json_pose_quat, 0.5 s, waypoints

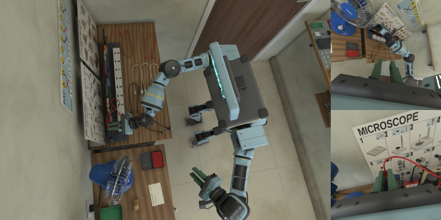R 770 17 191, 94 -9 -32, -10 -100 0, 11. L 428 344 431, 39 -75 -53, -35 -66 67, 22. Base. Camera 669 304 1436, -17 -25 -95, -97 22 11
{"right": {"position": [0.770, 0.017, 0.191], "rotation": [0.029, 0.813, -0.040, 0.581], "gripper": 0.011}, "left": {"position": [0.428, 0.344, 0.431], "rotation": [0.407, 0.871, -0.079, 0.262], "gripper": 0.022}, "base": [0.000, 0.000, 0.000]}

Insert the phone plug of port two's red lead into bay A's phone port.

{"right": {"position": [0.771, 0.016, 0.181], "rotation": [0.028, 0.817, -0.040, 0.575], "gripper": 0.000}, "left": {"position": [0.430, 0.345, 0.430], "rotation": [0.407, 0.872, -0.079, 0.261]}}
